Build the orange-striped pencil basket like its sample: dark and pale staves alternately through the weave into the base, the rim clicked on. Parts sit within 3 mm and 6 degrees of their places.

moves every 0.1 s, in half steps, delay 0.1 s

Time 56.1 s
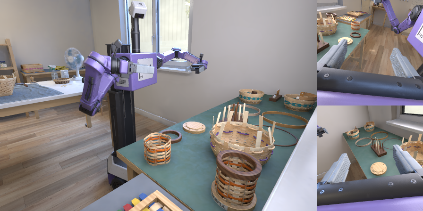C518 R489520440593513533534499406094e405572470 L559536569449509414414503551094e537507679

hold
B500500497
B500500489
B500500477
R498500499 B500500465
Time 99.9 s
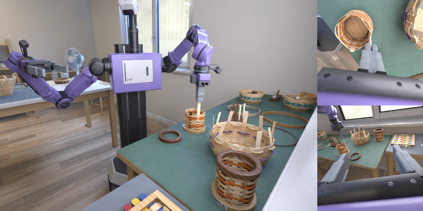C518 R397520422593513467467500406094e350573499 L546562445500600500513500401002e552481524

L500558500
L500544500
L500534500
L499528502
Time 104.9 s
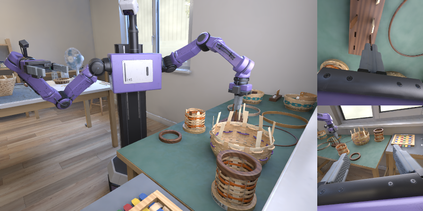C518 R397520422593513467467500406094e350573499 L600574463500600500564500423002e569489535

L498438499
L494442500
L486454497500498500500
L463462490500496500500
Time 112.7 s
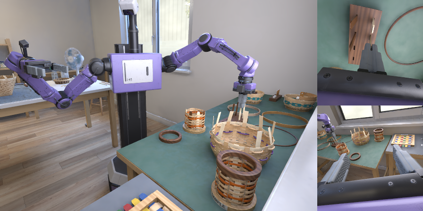C518 R397520422593513467467499406094e351572499 L608574470500600500564500423002e573490541

hold
L500492500
L500480500
L500460500
L500440500
L496436500500498500500
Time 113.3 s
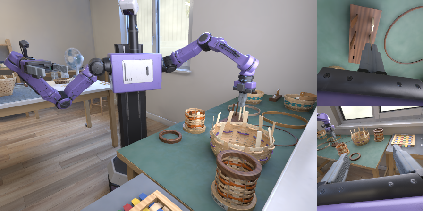C518 R397520422593513467467500406094e351572499 L608572470500600500564500423002e572489541

L488448497500494500500
L473462493500484500500
L451470487500472500500e480472503
L431468483500460500500
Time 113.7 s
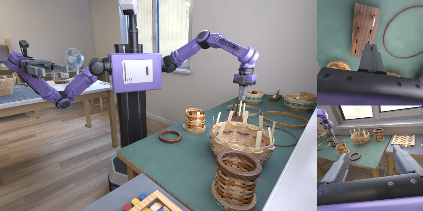C518 R397520422593513467467499406094e351572499 L607563470500600500566500425002e570485542

L418466480500454500500
L413464480500452500500
L411466480502450501500
L411466480501450503500
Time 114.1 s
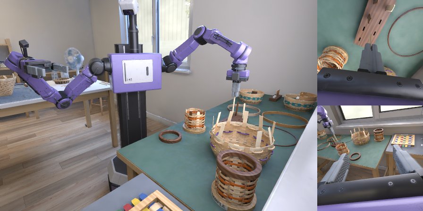C518 R397520422593513467467499406094e351572499 L595557467501600500582499443002e565478542

L412466478499450502500
L412466478499450502500
L412464478500450500500
L411466480500450500500
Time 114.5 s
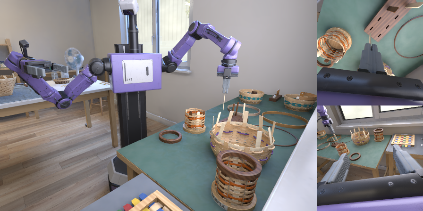C518 R397520422593513467467499406094e351572499 L580552464500600500595499468002e555471540

L411466480500450500500
L413472480500452500500
L418480480499456502500
L433492484501464503500
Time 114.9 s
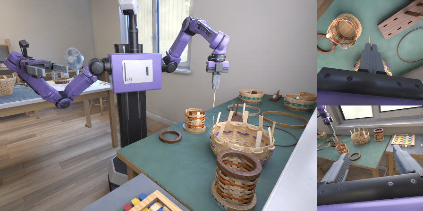C518 R397520422593513467467499406094e351572499 L564546460501600500600499499002e542465537

L453502488499476502500
L474506494500486500500
L490506498500494500500
hold
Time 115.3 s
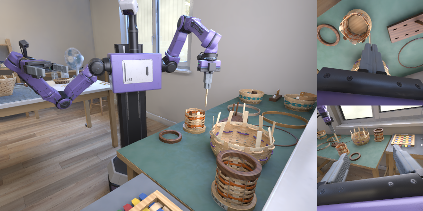C518 R397520422593513467467500406094e351572499 L557546458500600500599500513002e538464535

hold
hold
L500510500
L498520499
L497530501
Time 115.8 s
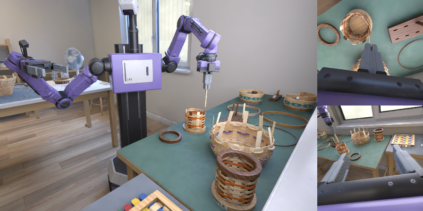C518 R397520422593513467467500406094e351572499 L557546458500600500599500513002e538464535

L500536500
L500542500
L500552500
L499568502e516516483
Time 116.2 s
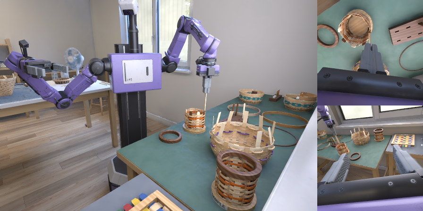C518 R397520422593513467467500406094e351572499 L556552458500600500599500513002e538465534

L499582502
L500584500
L499576502
L500560500
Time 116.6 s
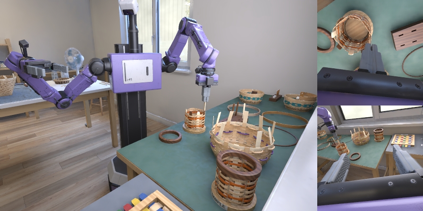C518 R397520422593513467467499406094e351572499 L556564458500600501599500513002e541468530

L500544500
L500534500
L500526500
L500518500
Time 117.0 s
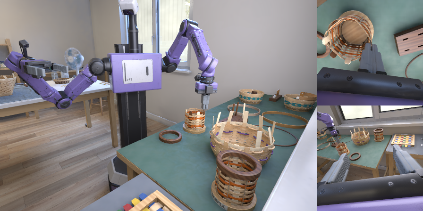C518 R397520422593513467467500406094e351572499 L556573458500600500599500513002e542472526

hold
hold
hold
hold
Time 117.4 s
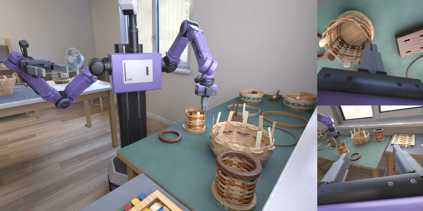C518 R397520422593513467467499406094e351572499 L556574458501600500599499513002e542472526

hold
L502502501500500500516
hold
hold
L500500500
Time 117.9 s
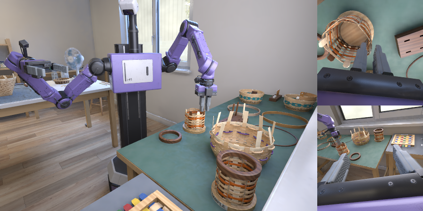C518 R397520422593513467467500406094e351572499 L556575458501600500599499513018e542472526

L499496502
L499486502
L502472501
L507452503499502502500
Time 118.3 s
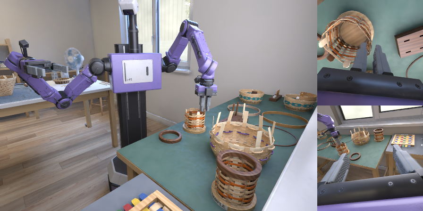C518 R397520422593513467467500406094e351572499 L556574458501600500599499513018e541471527

L519442507500506500500
L536452517500520500500
L554472526500532500500
L565490530500542500500
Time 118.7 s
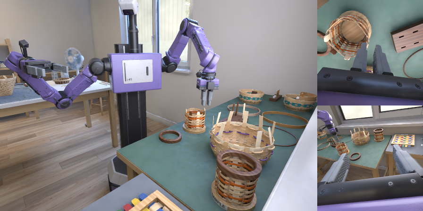C518 R397520422593513467467500406094e351572499 L560565460500600500600500508018e544469532

L571500533500546500500
L573504533500548500500
L572504535500548500500
L570504534500546500500
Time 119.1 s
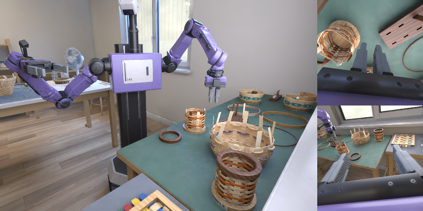C518 R397520422593513467467500406094e351572499 L570565464500600500599500485018e551470536

L570504534500546500500
L571504533501546498500
L573504533501546498500
L573506533501546498500
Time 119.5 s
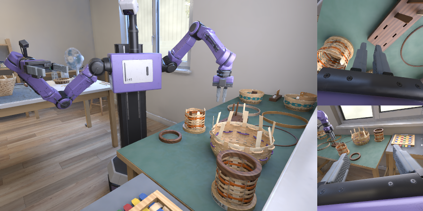C518 R397520422593513467467500406094e351572499 L583566470500600500590500457018e561474543

L573506533500548500500
L571506533500548500500
L567504533500546500500e542532534
L558504527501538498500e534528529
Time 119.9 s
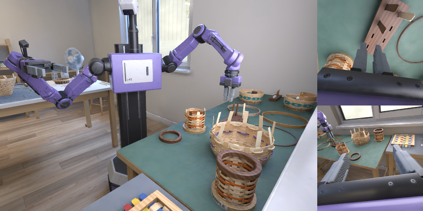C518 R397520422593513467467500406094e351572499 L594567476500600500575500434018e568479548

L543502521501528498500
L525502512
L511500504
L504500501500502500500
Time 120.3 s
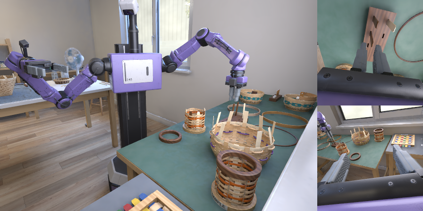C518 R397520422593513467467499406094e351572499 L601567479500600500564500424018e571482551

hold
hold
L500502500
L498512499
L498526499
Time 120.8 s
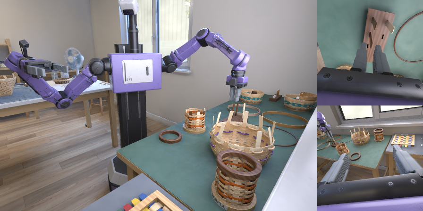C518 R397520422593513467467499406094e351572499 L601567479500600500564500423018e571482551

L498536499
L500540500
L500530500
hold
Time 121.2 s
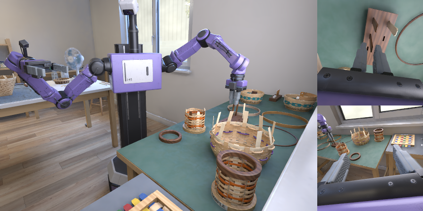C518 R397520422593513467467500406094e351572499 L601573479500600500564500423018e572484550

hold
hold
L500500500500500500492
hold
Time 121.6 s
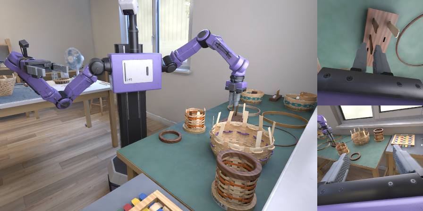C518 R397520422593513467467499406094e351572499 L601574479500600500564500423018e572484549

L500500500500500500494
hold
L500498500500500500497
hold
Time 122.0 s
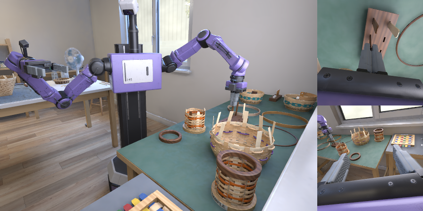C518 R397520422593513467467500406094e351572499 L601574479500600500564500423002e572484549

hold
L500488500
L500474500
L500452500
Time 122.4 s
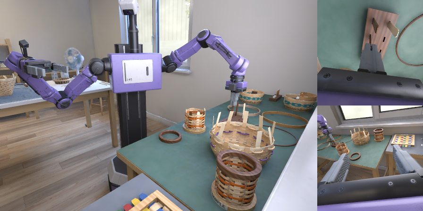C518 R397520422593513467467500406094e351572499 L601573479500600500564500423002e572484549

L499438502
L496442500500502500500
L490456498500508500500
L477470493500520500500
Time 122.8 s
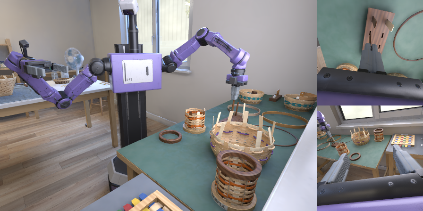C518 R397520422593513467467499406094e351572499 L601563479500600500563500423002e570480552

L461476489500532500500
L449476486500540500500
L443474486500544500500
L441474485500546500500
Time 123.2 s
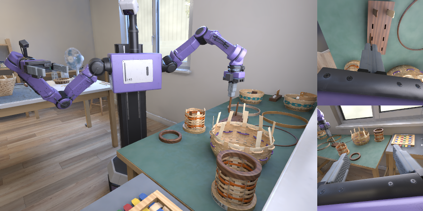C518 R397520422593513467467500406094e351572499 L595560477501600500550499413002e569479553

L441474485501546503500e498496506
L439476484501548503500e499498504
L441476485499548502500e499498504
L441476485500548500500e496496500
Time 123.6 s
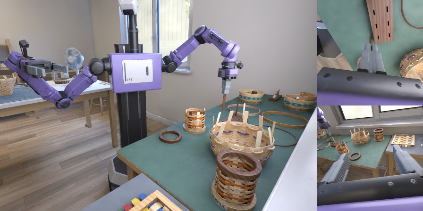C518 R397520422593513467467500406094e351572499 L584555474500600500522500402002e568477554

L441474485500546500500e496496500
L440474483500546500500
L440474483500546500500
L442474483500548500500
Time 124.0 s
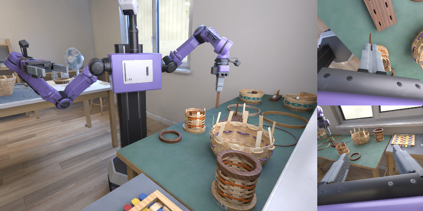C518 R397520422593513467467500406094e351573499 L576552472500600500499500400002e568477554

L441474485500548500500
L441476485500548500500
L439478484499546502500
L439480484499546502500
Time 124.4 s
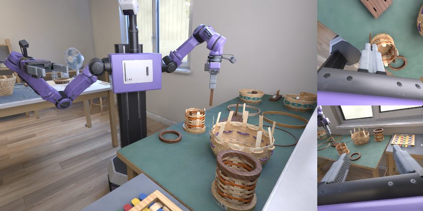C518 R397520422593513467467499406094e350573499 L565547469500600500469500405002e566476552

L439482484499546502500
L441488485500544500500
L446494485500540500500
L459502490500530500500
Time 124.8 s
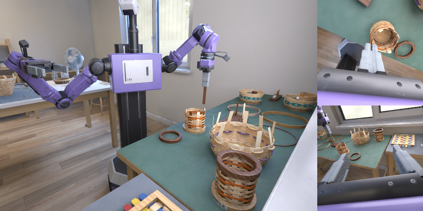C518 R397520422593513467467499406094e351573499 L555545467500600500446500416002e565475549

L474508494500518500500
L488508497
hold
hold
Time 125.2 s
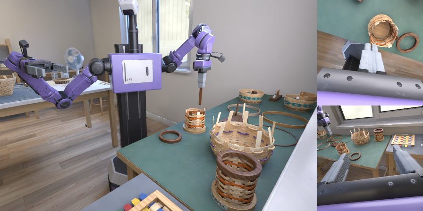C518 R397520422593513467467499406094e351573499 L552546466500600500440500420002e564475548

hold
L500510500
L500520500
L500530500
L500536500
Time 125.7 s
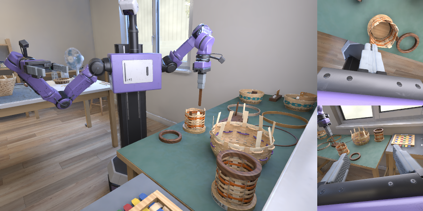C518 R397520422593513467467499406094e351573499 L552548466500600500440500420002e565476547

L500544500
L500552500
L500568500e517524485
L500582500
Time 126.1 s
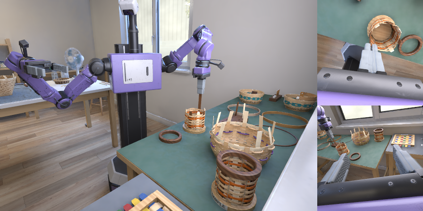C518 R397520422593513467467499406094e351573499 L552556466500600500440500420002e566478545

L500584500
L502576501
L500558500
L499544502
